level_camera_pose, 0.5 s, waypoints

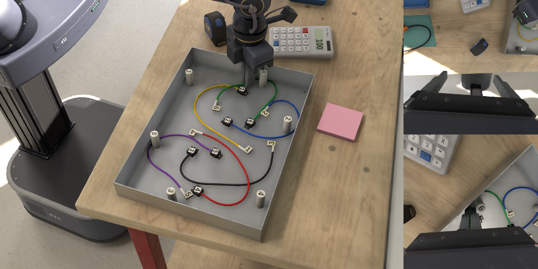R 61 766 741, 0 100 0, 47 0 -88, 3. L -53 609 952, 0 100 0, -41 0 -91, 110. Camera 784, -4 79 61, 100 5 0
R515691435500600500547500412003 L487652488500600500459500409110

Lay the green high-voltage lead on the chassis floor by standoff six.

R515691435500600500547500412013
